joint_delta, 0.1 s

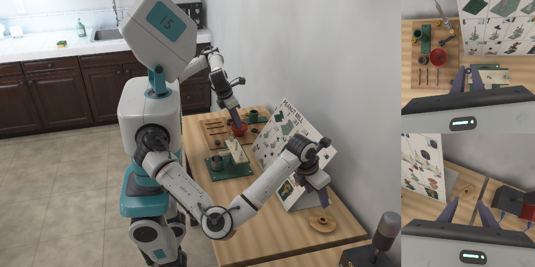R joints 62 51 -33 93 -112 99 6, 573 -333 181, 39 15 -91, 36 -93 0, 60. L joints 103 37 -85 130 -94 101 107, 394 141 180, 36 11 -93, 28 -96 -1, 18. Torso joints 392. Base. Camera 171 -1033 924, 4 83 -56, 100 -7 -3

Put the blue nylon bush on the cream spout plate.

L529418492478519471503482 B500500500
